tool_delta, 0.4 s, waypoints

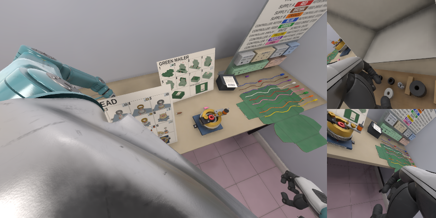R 449 511 -37, 0 100 0, 46 0 89, 16, tips 16 25 107, 17 69 107, 6 43 74. L -288 649 388, 0 100 0, -91 0 42, 19, tips 16 -23 106, 17 -70 108, 6 -44 75. Base. Head 39 58. Camera 673, 0 85 53, 100 0 0

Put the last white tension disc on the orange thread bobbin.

R500500500500500500499i502499500m500500500 L501501518500500500499t500500500i500501499m500500500 B500500499
